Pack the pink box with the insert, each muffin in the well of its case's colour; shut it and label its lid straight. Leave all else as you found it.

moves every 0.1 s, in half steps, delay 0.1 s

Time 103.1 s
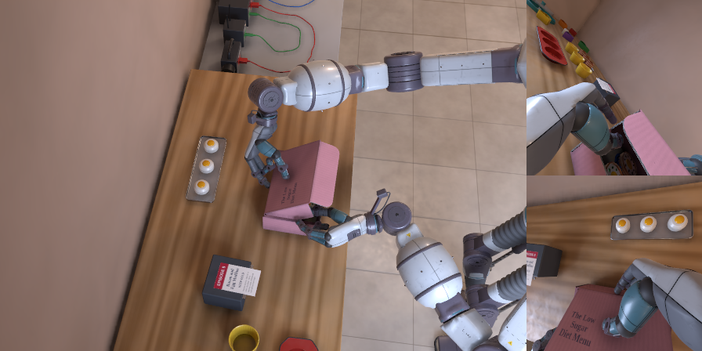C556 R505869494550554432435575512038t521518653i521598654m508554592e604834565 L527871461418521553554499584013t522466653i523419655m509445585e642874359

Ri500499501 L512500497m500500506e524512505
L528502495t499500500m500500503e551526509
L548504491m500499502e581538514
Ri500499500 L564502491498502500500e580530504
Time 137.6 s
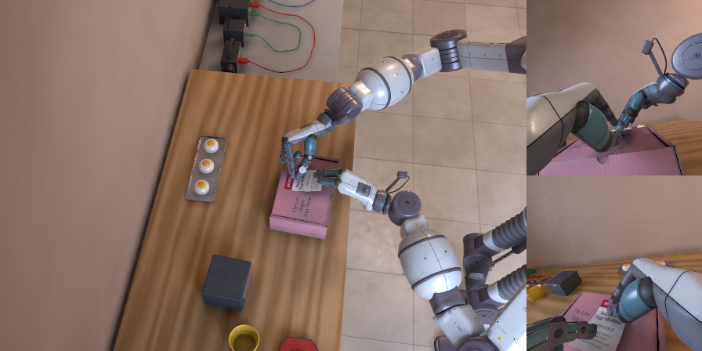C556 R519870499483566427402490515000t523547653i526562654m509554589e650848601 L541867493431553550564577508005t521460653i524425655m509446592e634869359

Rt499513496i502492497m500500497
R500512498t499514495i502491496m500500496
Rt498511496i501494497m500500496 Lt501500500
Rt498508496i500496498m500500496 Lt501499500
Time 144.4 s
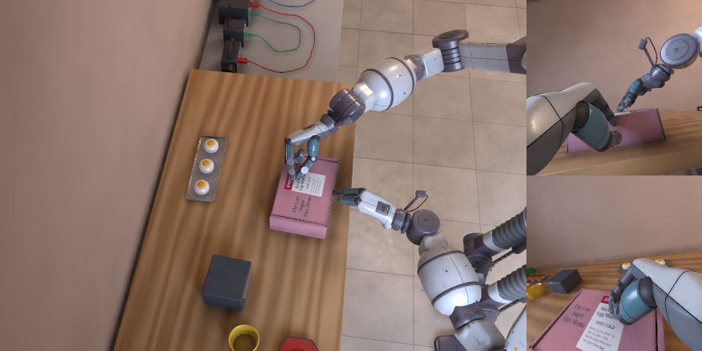C556 R522871499482566427402490515000t522553649i528567656m509555580e651849602 L556882486431553550564577507003t521459653i524425654m509446592e645870351

R534510492t499502499i501491497m500500501e524508505 L498500500
R534510490m500499500e522508505
R532508490t498502499i501492497m500500499 Li499497500
R532508490t498501499i500493497
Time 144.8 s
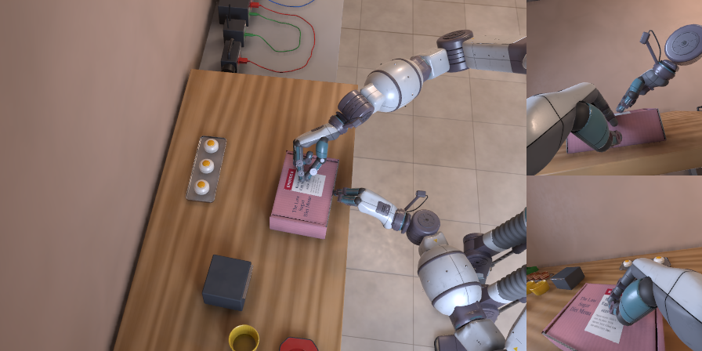C556 R529871497482566427402490515000t523553649i529566656m509555580e657851603 L556882486431552550564577507003t521459653i524426655m509446592e645870350

R532508492m500501499
R534508492t497497500i499497499m500501497 Li499497501
R534508492t497496501i499499500m500500499
R532508492t498500499i500494498m500500501
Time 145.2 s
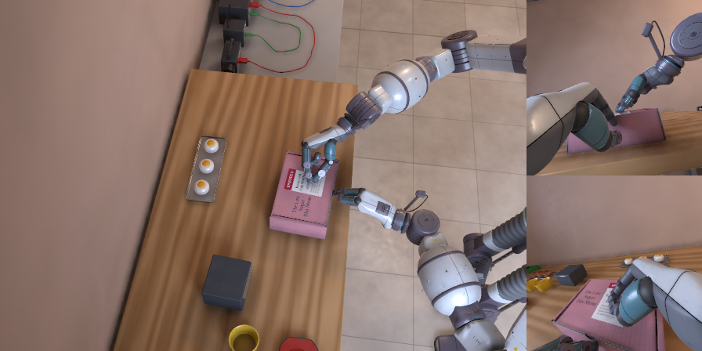C556 R535872496482566427402490515000t523553648i528567656m509556578e661852604 L556882486431552550564577507003t521459653i524425655m509446592e645870350

R526508493t498501499i501493497m500500501
R518506495
R510506495i500494498 Li499496501
hold
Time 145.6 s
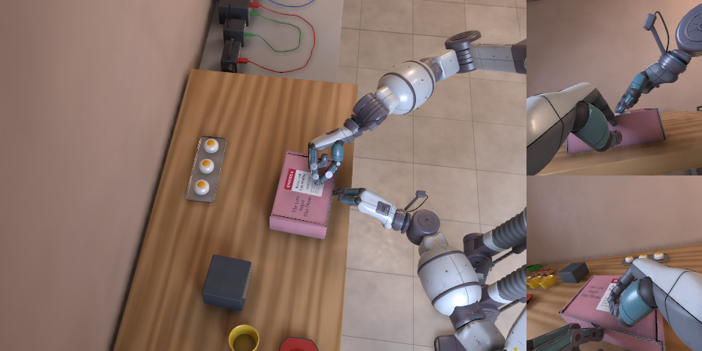C556 R539872495482566427402490515000t523553647i530566655m509556579e664853604 L556882486431553550564577507003t521459653i524425655m509446592e645870350

Rt497494503i498501501m500500498
Rt498498501i499497499m500499500
Rt498501500i500493498m500500501
Rt499503499 Lt500502500i499494501
R506506498t498495501i500501500m500500504 Lt500505500i498489500
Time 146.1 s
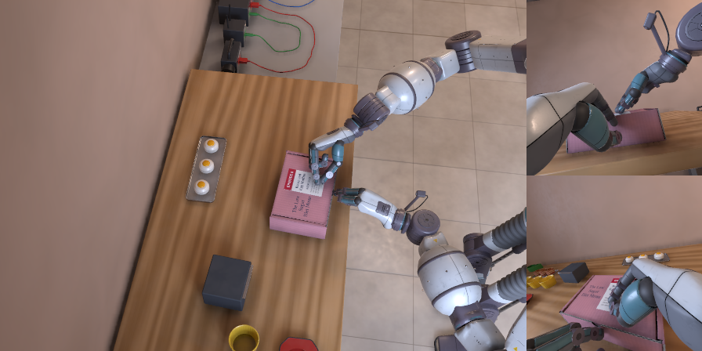C556 R539872495482566427402490515000t522553647i529566655m509556579e663853604 L556882486431553550564577507003t521459653i524425655m509446592e645870350

R510504497t498480502i498516502m500500507 Lt500508500i498485500
R512490497t497471503i496528502m500497511 Lt500510500i497480500
R510472497t498472503i497526501m500499510 L500498500t500509500i497479500
R504450506t498480503i497513499 L508496496i498485500
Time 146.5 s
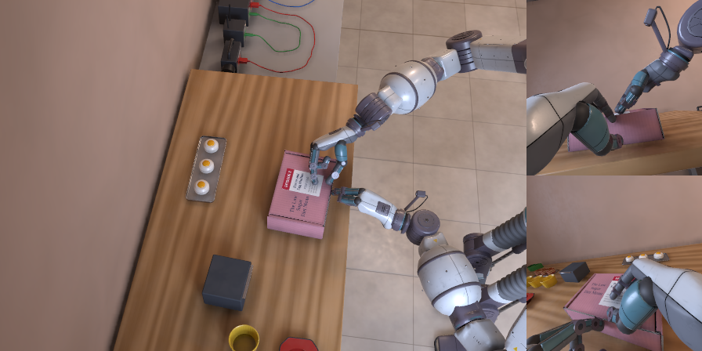C556 R540871494483566427402490515015t521534650i526585658m509554588e664853605 L556882486431553550564577507019t521468653i522412654m509446592e645870350

R501440518500502500500t500492502i497502498m500501503e493470522 L520490491
R502436538500510498500t500500502e503468528 L531482478i500500501
R505440556500520496500t501504501i499498499 L536474466i501509500
R508448572502534494500t501504501 L523462449i501510500
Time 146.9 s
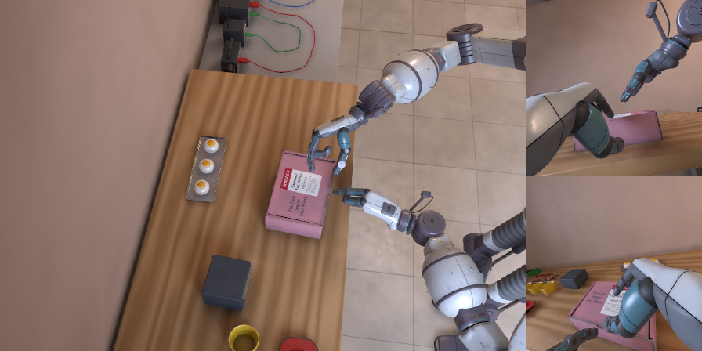C556 R541858501479566428403492521030t520523652i523591656m509554593e665847609 L561879482431553550564577507027t521473653i521404655m509446592e648868346

R510456580502546494500t501503500 L505454434i501508500e507450436
R510464582502552492500i499499499 L490452424e500438428
R508464582502554492500t500502500 L488452425e502432428
R506466580502554492500i499499500 L490452424e506432432
